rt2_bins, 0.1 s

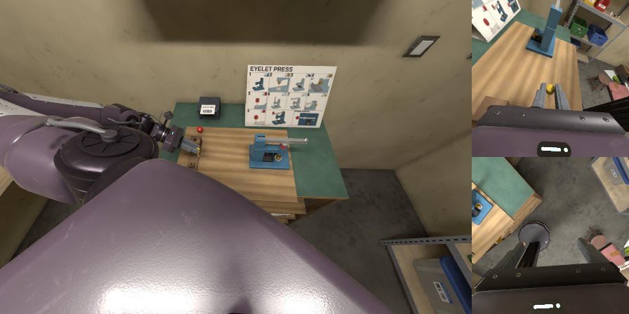R 414 -298 424, 0 0 -100, 0 -100 0, 110. L 274 406 137, 44 -71 -56, -72 -64 25, 17. Base. Head 40 59. Camera 102 44 685, 39 33 -86, 64 -77 0

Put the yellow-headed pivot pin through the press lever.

0 128 128 128 128 128 128 0 146 118 134 120 153 135 233 128 128 128 128 128
